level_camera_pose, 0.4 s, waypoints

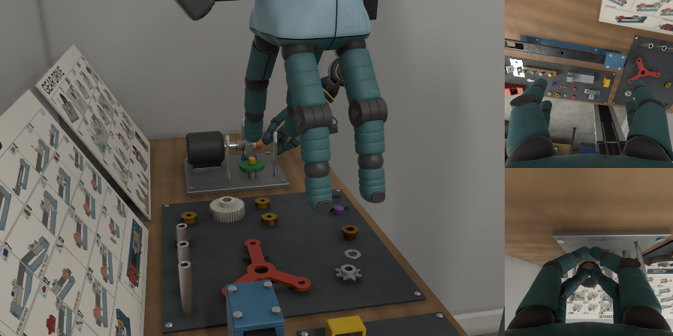R 43 382 1042, -70 70 -12, 17 0 -99, 0, tips 18 -6 132, 19 9 131, -19 9 131, -19 -7 132. L 36 130 338, 0 100 0, -31 0 95, 112, tips 19 66 131, 19 -66 131, -19 -66 131, -19 66 131. Base. Camera 1286, -1 39 92, 100 2 0
R511596511430570488517500401000t500500500i500500500m500500500r500500500 L509533334500600500469500595112t500500500i500500500m500500500r500500500 B500500500

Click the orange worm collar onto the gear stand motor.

R508596510430571488517499401000t500506497i500492497m500492497r500509497
